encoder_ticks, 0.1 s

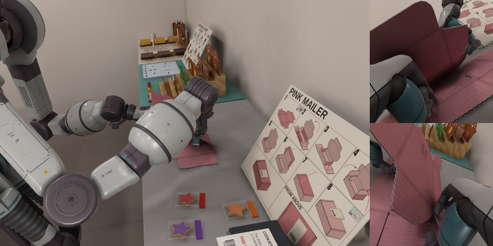R joints 52 30 -32 99 67 -84 -32, 657 -96 34, -9 -1 -100, 32 95 -4, 22, tips 24 26 133, 26 83 130, 8 55 93. L joints 10 15 -28 127 -24 -46 34, 576 36 14, 58 -10 -81, -80 11 -59, 0, tips 29 -54 100, 26 -61 154, 9 -54 93. Torso joints 512. Base. Camera 518 -1003 571, 10 89 -45, 99 -15 -9
2636,2386,1683,3177,2806,1089,1688,22,24,26,133,26,83,130,8,55,93,2158,2223,1733,3492,1774,1526,2434,0,29,-54,100,26,-61,154,9,-54,93,512,0,0,2048

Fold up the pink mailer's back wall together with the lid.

2631,2386,1674,3178,2792,1094,1689,28,24,26,133,23,95,137,8,55,93,2165,2223,1732,3475,1778,1524,2432,0,29,-55,100,28,-50,149,8,-55,92,509,0,0,2048
